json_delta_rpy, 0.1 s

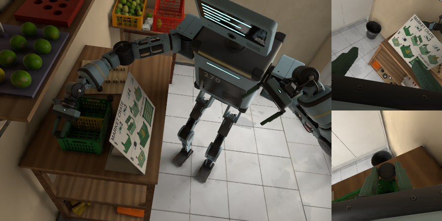R 766 -471 139, 81 22 -55, 26 -97 0, 33. L 366 209 443, 66 -45 -61, -42 -89 20, 110. Base. Camera 1094 221 1145, -57 -29 -77, -56 82 10

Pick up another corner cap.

{"right": {"position": {"x": 0.3, "y": 0.1, "z": -2.5}, "grip": 0.00}}
